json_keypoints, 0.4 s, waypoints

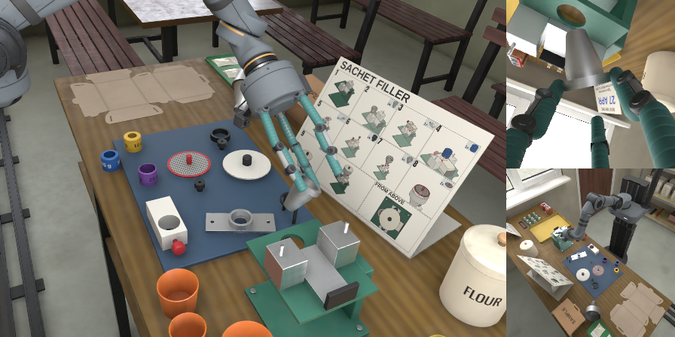R 641 -230 238, 5 -81 -58, 38 55 -74, 59. Base. Camera 206 -679 710, 45 66 -60, 85 -52 7
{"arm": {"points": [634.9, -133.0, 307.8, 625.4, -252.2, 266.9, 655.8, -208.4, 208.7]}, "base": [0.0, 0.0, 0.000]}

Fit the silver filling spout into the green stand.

{"arm": {"points": [601.6, -146.8, 293.5, 566.3, -264.0, 266.9, 624.8, -250.7, 227.5]}, "base": [-0.1, -0.1, 0.000]}
